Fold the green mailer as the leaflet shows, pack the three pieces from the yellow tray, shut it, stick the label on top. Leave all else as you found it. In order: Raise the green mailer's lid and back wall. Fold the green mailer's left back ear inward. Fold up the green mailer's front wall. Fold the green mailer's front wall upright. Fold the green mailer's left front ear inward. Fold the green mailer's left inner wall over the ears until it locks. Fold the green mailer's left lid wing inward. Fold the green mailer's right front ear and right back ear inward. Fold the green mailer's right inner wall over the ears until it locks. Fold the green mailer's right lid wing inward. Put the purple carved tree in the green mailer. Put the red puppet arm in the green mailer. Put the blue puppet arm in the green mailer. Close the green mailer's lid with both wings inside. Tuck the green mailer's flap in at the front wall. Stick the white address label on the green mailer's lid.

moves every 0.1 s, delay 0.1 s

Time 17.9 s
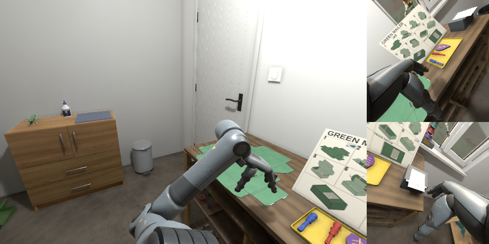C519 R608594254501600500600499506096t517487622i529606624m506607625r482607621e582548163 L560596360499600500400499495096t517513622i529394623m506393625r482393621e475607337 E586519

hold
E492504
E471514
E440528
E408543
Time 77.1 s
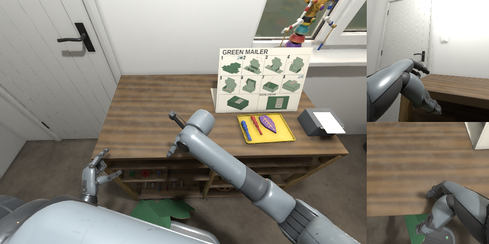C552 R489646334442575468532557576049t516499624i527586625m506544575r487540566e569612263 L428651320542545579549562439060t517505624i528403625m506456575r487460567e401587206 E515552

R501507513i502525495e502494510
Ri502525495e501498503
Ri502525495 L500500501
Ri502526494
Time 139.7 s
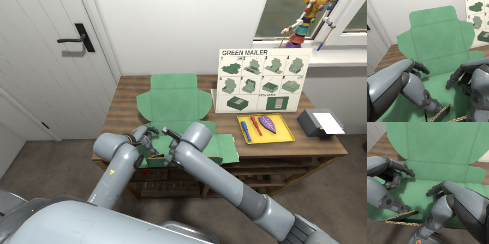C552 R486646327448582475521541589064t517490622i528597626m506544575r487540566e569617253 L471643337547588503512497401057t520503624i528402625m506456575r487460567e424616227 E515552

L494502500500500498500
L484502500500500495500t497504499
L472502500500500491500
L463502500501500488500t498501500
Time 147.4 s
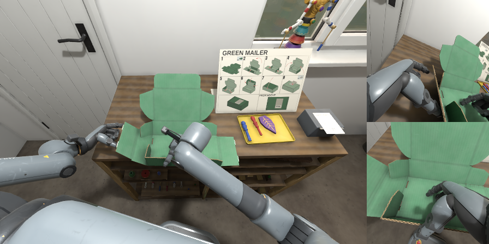C552 R486646327449582475522541589062t517491622i528596626m506544575r487540566e569617254 L440639343589547502512481402065t517509623i528400625m506456575r487460567e374548266 E515552

Ri500499500 L514500520485506499500
L513499519485506499500
L513499518485505499500t501498501
L514499517485505498500
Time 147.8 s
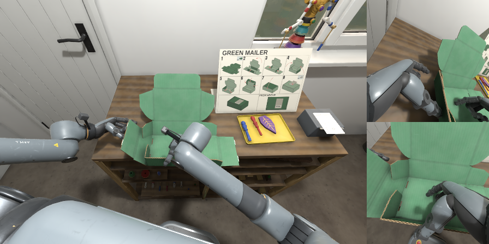C552 R486646327449582475522541589062t517491621i528596626m506544575r487540566e569617253 L446639349588544485503463407065t517510623i528400625m506456575r487460567e377546276 E515552

L517500517484506498500
L519503518483503500500t502497501
L519504519484500501500
L517503517489504501500e513505528
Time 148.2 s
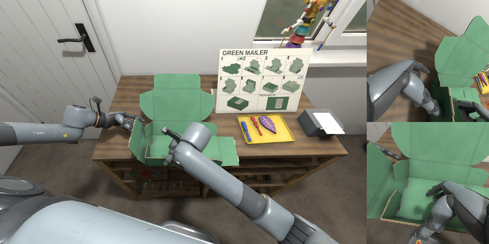C552 R486646327449582475522541589062t517491621i528596626m506544575r487540566e569617253 L454639357588537469497440420064t517508623i528400625m506456575r487460567e382552289 E515552

Rt500501500 L515502513494510501500e515503529
L512501510497515501500t501497501e516503527
Ri500498501 L510501505499517501500e515504523
Rt499501501 L508499498502514500500
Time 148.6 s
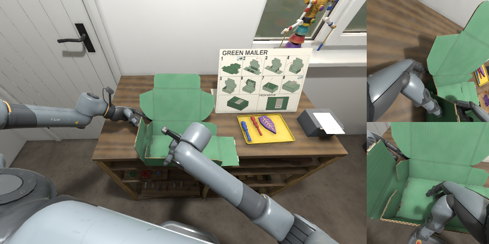C552 R486646327448582475522541589062t518491621i528596626m506544575r487540566e569617253 L459640359579536450482435426063t517508623i528400625m506456575r487460567e389553300 E515552

L507498490504509499500
L505498481505501498500
Ri500501499 L503497474506495498500
Ri500501499 L502498475506492498500t499500500
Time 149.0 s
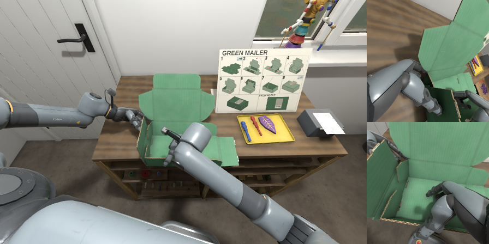C552 R486646327448582475521541589063t517490622i528596626m506544575r487540566e569617253 L461639352577538449478442422061t518505624i529399625m506456575r487460567e386551296 E515552

Ri500502499 L503499481504491498500t499501500
L504501489503490499500
Ri500500501 L506502494502488499500t500502500i500502501
L506502496502486499500i500503501
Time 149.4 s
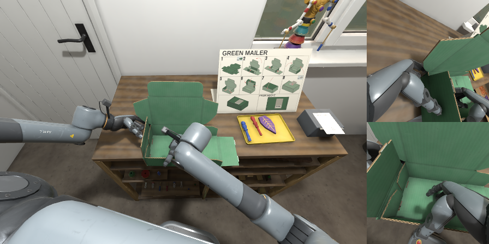C552 R486646327448582474521541589063t518491622i528597626m506544575r487540566e569617253 L463638347585539464489447416062t517506624i529398625m506456575r487460567e381548289 E515552

Ri500499500 L507502497502485500500t500502500
Ri500501499 L509503496503487500500t500501500i500504501
Ri500503499 L507504495504491500500t500494502i499508502m500500498r500500498
Ri500503499 L507505495505494500500t500488502i499514502m500500497r500500497
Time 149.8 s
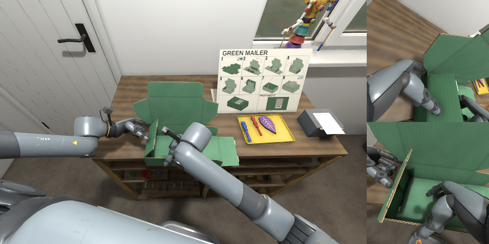C552 R486646327449582474522541589063t517491622i528597626m506544575r487540566e569617253 L465639346590539480503450413061t517505624i528400625m506456575r487460567e379550283 E515552

L506505497506494500500t500492501i499511502m500500497r500500497
L504506497509492501500t500492501i500510501m500500497r500500497
L503507496512491501500t500492501i500509501m500500497r500500497
L500507496511488501500t500493501m500500497r500500497
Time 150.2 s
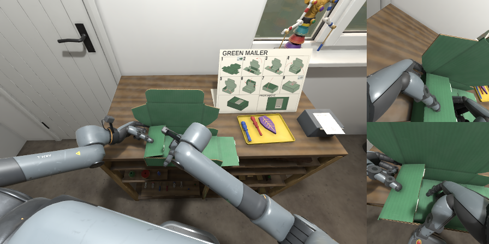C552 R486646327449582474522541588063t517491622i528597625m506544575r487540566e569617253 L466640345591541496512463408052t518499626i528407626m506456570r487460562e377572261 E515552

Ri500501500 L498507496507485502500t499494501i499508501m500500497r500500497
L495506496503483502500t499498500i500504500m500500497
L493506495501481501500t498500500i500501500m500500497r500499498
Ri500501500 L493506494500482501500t498502500i500499500
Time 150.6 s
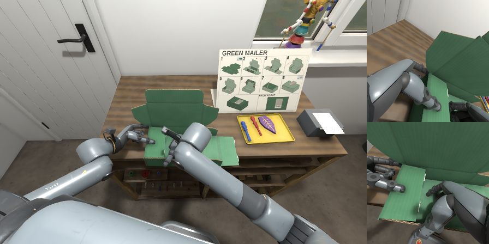C552 R486646327448582474521541589063t517491622i528597626m506544575r487540566e568617253 L465641345590541515530469410053t519501625i528406626m506456567r487460559e383588244 E515552

L493505494500484501500t497502499r500499500
L496505498500489501500t496507498i501494499m500500508r500501507
Rt500501500 L498504500t495508498m500499508r500500507
Lt494508498m500500506r500500506
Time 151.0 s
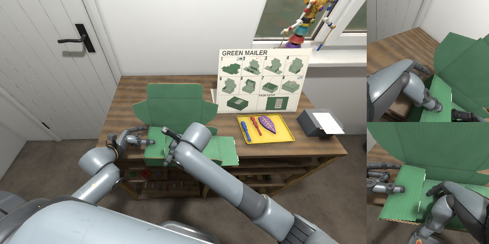C552 R485646327448582474521541589063t517491622i528597626m506544575r487540566e568617254 L462641344585542532546469417057t521503625i528402626m506457570r487460562e397600227 E515552

Lt493507498m500500503r500500503
Lt493506498
Ri500502499 Lt493506498
Lt493505498
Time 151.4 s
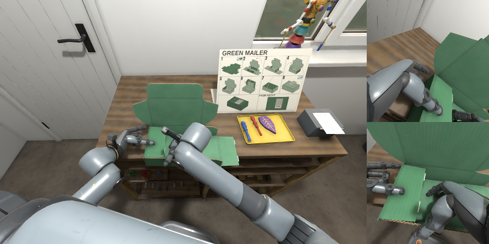C552 R486646327448582474521541589063t517491622i528596626m506544575r487540566e569617253 L463641343585542532547469417063t519508624i528400625m506456574r487460567e399601226 E515552

L499504500t492504498
hold
Lt492503498
Ri500501500 L499504499499499500500t496497500i500503500
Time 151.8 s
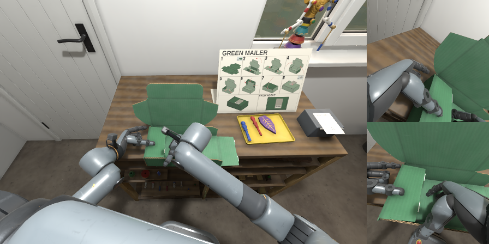C552 R486646327448582474521541589063t517491622i528597625m506544575r487540566e568617253 L463641344585542532547469417064t518509623i528400625m506456574r487460567e399601226 E515552

Ri500500501 L499504496498496498500t498490500i499509500
L499504494498493497500t499486501i499511500
Ri500499500 L498505494498491496500t498487500i499510499
Ri500501499 L498506495497491495500t498487500i499510500
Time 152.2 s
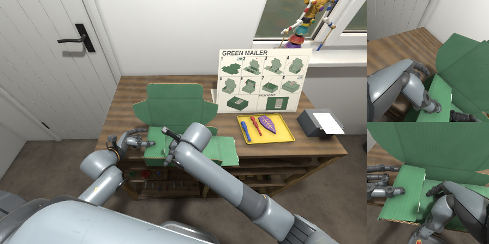C552 R486646327448582474521541589062t517491622i528596626m506544575r487540566e569617254 L463641342584539537551465422051t519501624i527411625m506456574r487460567e403602223 E515552

Ri500502499 L498506495496491495500t498487500i500505500
L498505495496490496500t498494500i500505500
L499505495497490495500t498494500
Ri500501500 L500505496497490495500
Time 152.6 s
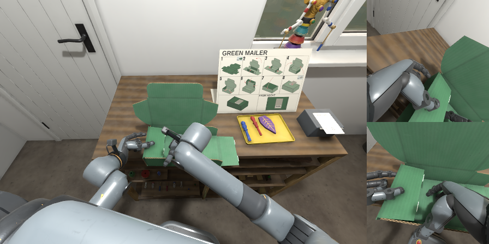C552 R486646327448582474521541589063t517491622i528597626m506544575r487540566e568617254 L462642339581533549559456432040t519494624i527419625m506456574r487460567e417606214 E515552

L500505496496490495500t498500500
Ri500501500 L500504495496490495500t498494500i499507499r500500499e524501489
Ri500500499 L501504495497491495500t499480498i498520496m500500497r500500497e517499491
Ri500501500 L501504496497491496500t500466494i497532491e515499492
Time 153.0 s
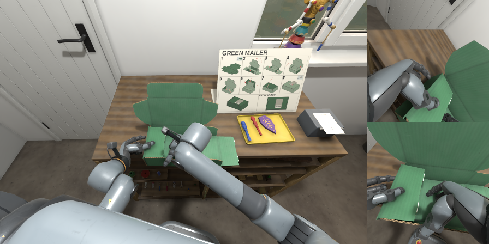C552 R486646327448582474521541589063t517491622i528597626m506544575r487540566e568617254 L463642337576530558564448443030t519489624i526429624m506456574r487460565e427606208 E515552

Ri500501500 L500504497496492496500t497499500i501491501m500500501r500500501e515499494
Ri500499500 L500505498497493497500i502482503e513499495
Ri500499500 L499505499498496498500t497507500i502479502e507500497
Lt496505500i500493501r500500501
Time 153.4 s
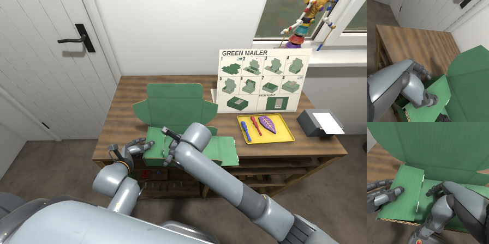C552 R486646327448582474521541589063t517490622i528597625m506544575r487540566e568617253 L463642336571528564566443451032t519486624i527419625m506456574r487460566e431606206 E515552

Li500501500
Ri500498500
Lt495501500
R501505500498501499500i500498501
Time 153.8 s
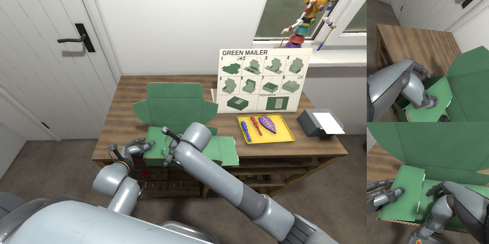C552 R486646327448582474521541589063t517490622i528597625m506544575r487540566e569617253 L463642336571528564566443452035t518489624i527420625m506456575r487460567e432606206 E515552

R500498501500502499500i500497501
R500491502502502499500i500497501 Lt495499499
R499486503504502499500i500505499
R499490502503502499500i501510498 Lt496498499
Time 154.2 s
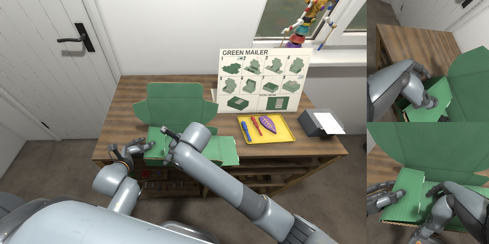C552 R486643327449583479524538589062t517491622i528596626m506544575r487540566e568617253 L463642336571528564566443452035t517490624i527420625m506456575r487460567e431606206 E515552

R500496501i501509498 Lt496498500
Lt496498500
Rt501501500i500502499 Lt496497500
hold
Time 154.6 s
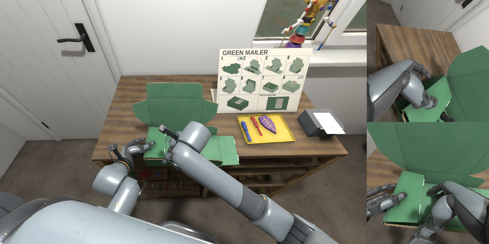C552 R486642327449584480525537590066t516491622i529604624m506544575r487540566e568617253 L463642336571528564566443452035t516489624i527420625m506456575r487460567e432606206 E515552

R500495499502500500500t501507503i500495501
R499485498506500499500t501506502
R502480501510499497500i500497499 Lt497497499
R508481507512497495500t500501500i500500499
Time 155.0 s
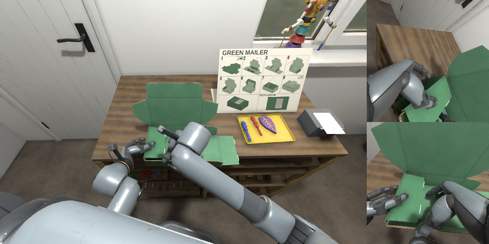C552 R486636327451586487525528593057t517497624i528597626m506544575r487540566e569616253 L463642336571528564566443452034t516489624i527420625m506456575r487460567e432606206 E515552

R514485512512495493500t500498500 Lt497496499
R518489515512493492500t500503500i500500501r500501500
R512492515511493493500t500511501i500493501m500500498r500501498e516490509 Lt498496500
R500495514509494494500t500502500i500497500m500500499r500501500
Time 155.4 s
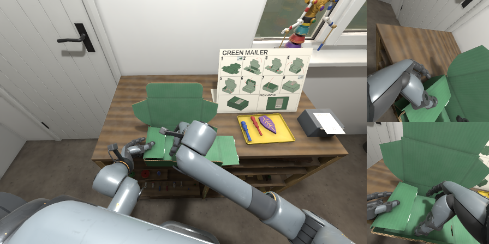C552 R492631333462592499519508598052t517500624i528595626m506544575r487540566e575613256 L463642336571528564566443452033t516488623i527420625m506456575r487460567e431606206 E515552

R486497510506496497500t500511501i499487500m500500498r500500499
R473499505503499500500t500494499i501504498m500500501r500500501
R470500501501500501500i501506499 Lt498497500
R476500500501500501500
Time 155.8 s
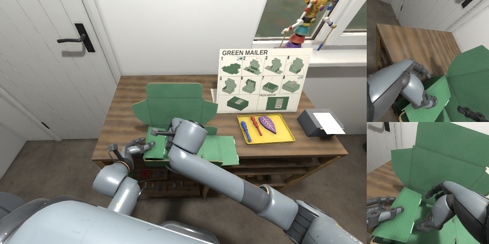C552 R483630336464593504516502599052t517500624i528593625m506544574r487541566e570612261 L463642336571528564566443452033t516488623i527420625m506456575r487460567e432606206 E515552

R485501500
R494501500500500501500
hold
hold
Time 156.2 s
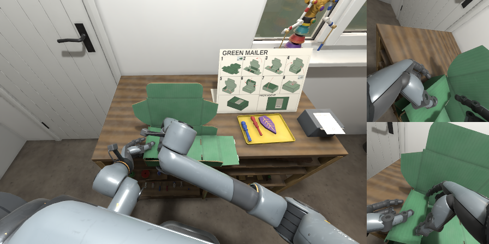C552 R479630336463593504515502599057t517497623i528596625m506544575r487541566e567612262 L463642336571528564566443452033t516488624i527420625m506456575r487460567e431606206 E515552

hold
hold
R500500500
R500500499
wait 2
Lt499496500
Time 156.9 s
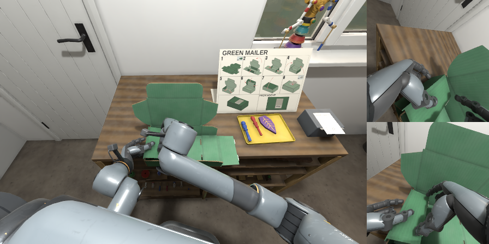C552 R479630336463593504515502599057t517497623i528596625m506544575r487541566e567612262 L463642336571528564566443452033t517488624i527420625m506456575r487460567e431606206 E515552

hold
R500503501t500498500i500502500 L499503500500503501500t498499500i500498500e485499504
R500507501500499500500 L498504502500509501500e460497512
R499511500 L497504504499514501500t498500500
R498512500500499500500 L498503504499516501500
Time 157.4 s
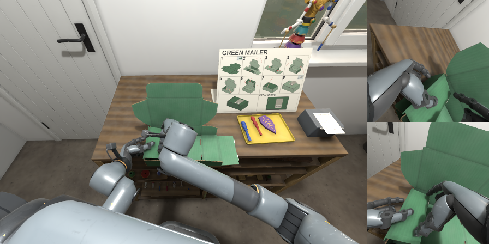C552 R479633336463593504515502599060t517495623i528598625m506544575r487541566e567613261 L463642337578528555560443444035t518489624i527418625m506456575r487460567e417604211 E515552

R498513500500499500500 L499502503499516500500t497499500
R498514500 L499502503498516500500
R497513500 L497501503497516499500
R497513500e501500500 L495499503495516498500
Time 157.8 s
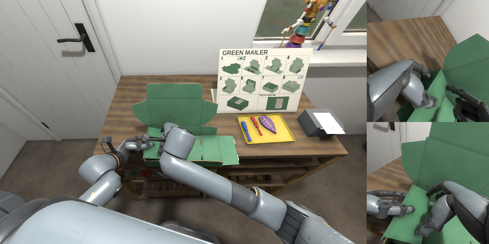C552 R478638336463593503514502599060t517494623i528598625m506544575r487541566e567614260 L463642337590528534544441433035t516489624i527418625m506456575r487460567e394595225 E515552

R497512500 L495497503493514497500
R498511500 L496497503493512497500t501500500
R496512500 L497498502495509498500t502501500
R491515500t499501501 L498498501497506499500
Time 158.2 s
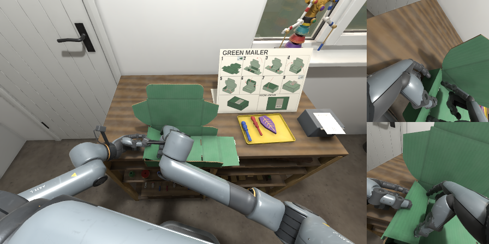C552 R477643336463593503514502599061t517493623i528598625m506544575r487541566e566614260 L462642338595527515529433432035t516488624i527418625m506456575r487460567e378577244 E515552

R487517499t499502501 L499499501498505500500
R486517499 L499499501498505500500
R488512500i500498500 L500500501498505499500
R490502500t500508502i499492502m500500499r500500499 L501500501499506500500i500501500
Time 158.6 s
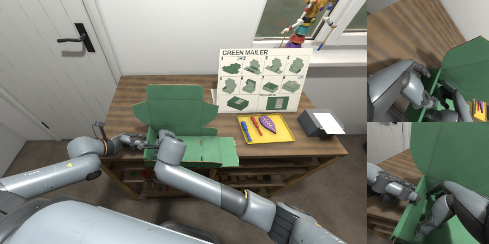C552 R472649337463593503514502599060t516494624i528598625m506544575r487541566e562614260 L461641338596526507524431432036t517489624i527417625m506456575r487460567e375567255 E515552

R490495499t501514502i499485502m500500497r500500497 L503501501500507500500
R488493500t502516502i499483502 L505501501500507500500
R486492500t502518501i499479501m500500497r500500497 L506502501500507500500
R486492499t501510500i499486500m500500497r500500497 L506502501500507500500
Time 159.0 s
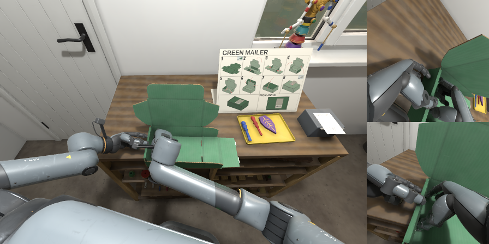C552 R469648337464593504515502599038t517510626i527587627m506544572r487541563e558614261 L461642338596527498518431430034t517489624i527420624m506456575r487460567e375559266 E515552

R488494498t501501500i500494500m500500497 L506504500
R489495498t500493500i501500500m500500497r500500497 L507506498501500499500i500496501
R491498497t500490499i500504500m500500497 L508508496502498499500i500495502
R492499497t501489499i501506500m500500497r500501497 L507511496502499500500
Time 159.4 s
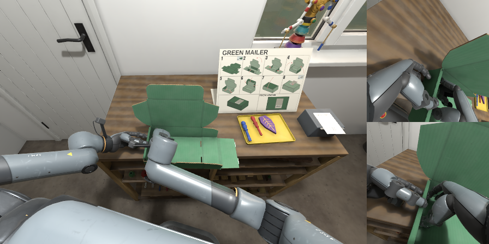C552 R468648337464593504517502599039t516510626i527586627m506544568r487541560e557614262 L461644339596527499519432429038t519493624i527420625m506456575r487460567e374561265 E515552

R493500499t501490499i501507499 L506512498502500500500t497496500i500495501
R494501500t501491499i501507499m500500501r500501500 L506514499503500501500t494494500
R494501500t501492499m500500502r500500502 L506513499503500501500t494490500i499506499r500500499
Ri501508499m500500503r500499504 Li499508499m500500498r500500498
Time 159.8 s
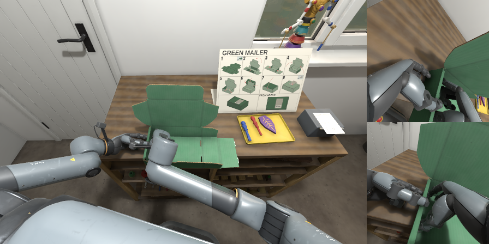C552 R468648337464593504516502599047t515502625i527588627m506544567r487542559e557614261 L461646340597526501518435427046t525499623i527417626m506456575r487460567e375566263 E515552

Rt502494499m500500503 Lt492487501
Rm500500503r500499503 Lm500500498
Rm500500503r500500502 Lr500500499
Ri501508499r500500502 Lm500500499
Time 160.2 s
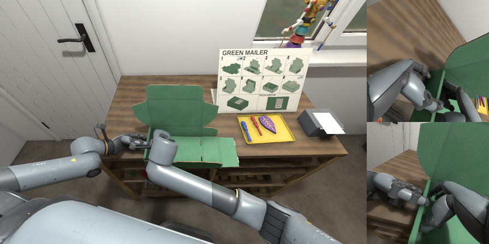C552 R468648337464593504516502599049t515501625i527589627m506544571r487541563e557614261 L461646340597526502519435427047t525501623i527419625m506456572r487460565e375567262 E515552

Rt502495499
Rm500500501r500500501 L506508496501500502500
R498499499t502495499i501508499m500500501r500500501 L506507496503498502500t492488501i500502500m500500501
R502499498t502494499i501509498m500500502r500500502 L504506495504496503500t491492501i500497500m500500502r500500502
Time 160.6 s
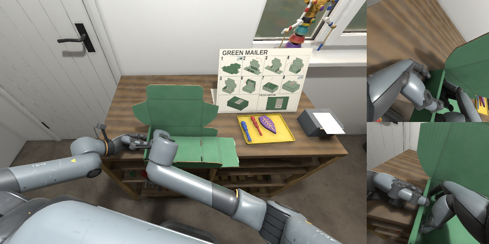C552 R468648337464593504515502599051t515499624i528591627m506544572r487541564e558614261 L461646339597526503520435426047t526501623i527420625m506456572r487460564e375569259 E515552

R505499496t502493499i501509498m500500502r500500502e510499499 L502504495505496503500t491494501i501493500m500500503
R509499496m500500502 L500503496505496503500t490493501r500500502
R515498498498500500500t502494499 L499504497t489491501
R521497500496500499500t501498499 L499505498t491489500
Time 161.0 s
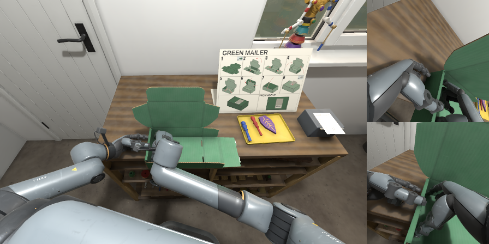C552 R472648335463593503514503599063t517492623i528600625m506544575r487541566e562615260 L461646338596527509524440424051t524502623i527413625m506456575r487460566e377577249 E515552

R527495501491500498500t501500500 Lt490488500
R529495502487500497500t500501500 L499507499t489488500
R527495502486499497500 Lt488487500
R524497501487499498500e510493508 Lt487485500
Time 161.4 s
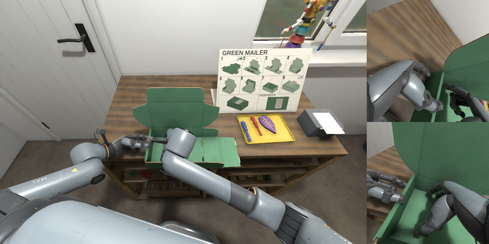C552 R484646334466593487514519597063t517492623i528600625m506544575r487541566e568613260 L461646339596527509524440424050t524501623i527413625m506456575r487460566e377577249 E515552

R517503501491500498500 L499508499t486484500
R511511501495500499500 L498509498t485483499
R506516500 Lt484481499
R504516500 L498510498t483480499
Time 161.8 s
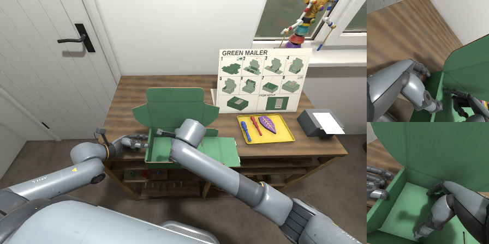C552 R489648335466592480513526596062t517493623i528599625m506544575r487541566e570612261 L461645339596526509524440424049t522500623i527413625m506456575r487460566e377577250 E515552

R503517500i500501500 Lt483480499
hold
Lt484481498
Ri500502500 Lt485480498
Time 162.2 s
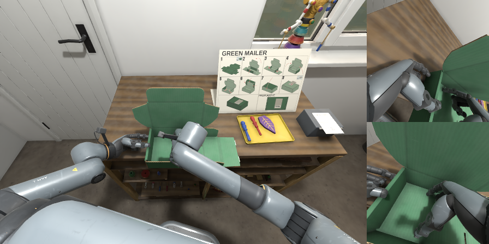C552 R489649335466592483513522597062t517493623i528598625m506544575r487541566e571613261 L461645339596526510524439424047t521498623i527413625m506456575r487460566e377577250 E515552

hold
Ri500503500 L497506499t485479498
Ri500503499 L498497498
L496490497502501502500
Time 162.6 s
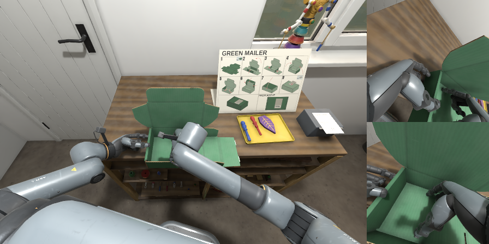C552 R489649335466592483513522597061t517493623i528598626m506544575r487541566e571613261 L461644339596527509524439424043t518494623i527413625m506456575r487460566e377576250 E515552

Ri501505498 L492488497505505502500
L486488497507510501500t494492499
R503514500i501507497 L482490498509513500500t496498500
R503514500494501498500i501508497 L481490500510514500500t507512502
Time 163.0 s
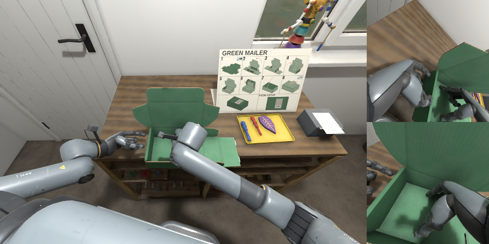C552 R489649335466592483513522597061t517493623i528596626m506544575r487541566e571613260 L456637336596527500515447416028t506479622i527413625m506456575r487460566e373559257 E515552

Ri501508496 L481489501511515500500t510515502
Ri501509495 L481485508511512499500t509513501
Ri501509495 L480480519512506498500
L484476528512502497500
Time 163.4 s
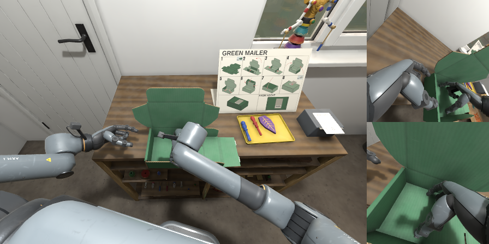C552 R489649335466593483513523597062t517493623i528599623m506544575r487541566e571613260 L447630339596528489500463407043t516494624i527413625m506456575r487460566e375545267 E515552

Ri501508498 L492475532511500497500
Ri501508499 L507479525508500498500
L525487511
Ri501508500 L526495493
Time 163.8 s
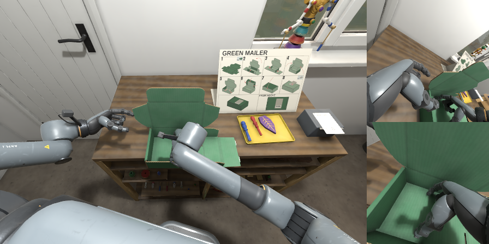C552 R489649335466593483513523597062t517493623i528599623m506544575r487541566e571613260 L451621348596526491498474403044t517495624i527413625m506456575r487460566e375546268 E515552

L514502476e496507475
L506508467e496506470
L505512467
L513508477
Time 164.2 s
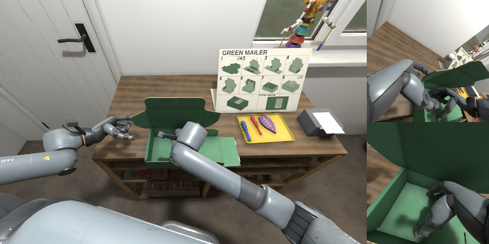C552 R489648335466593483513522597062t517493623i528599625m506544575r487541566e571613261 L455622335596526492499475403046t517495624i528410625m506456575r487460566e373549257 E515552

L525500490i500503500
Ri501509497 L531493504i499504500
L531490517
L526492523i499505501
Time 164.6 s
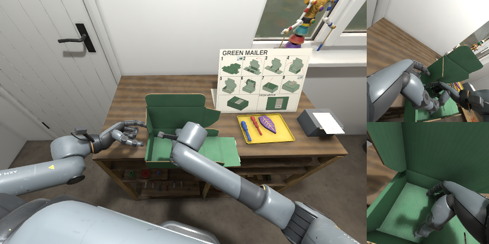C552 R489648335466593483513522597063t517493623i528600625m506544575r487541566e571613261 L466620334596526493499474403045t517495624i527412625m506456575r487460567e373557254 E515552

L520495523
L507500512i500501500
L492503496
L479504490i500497500
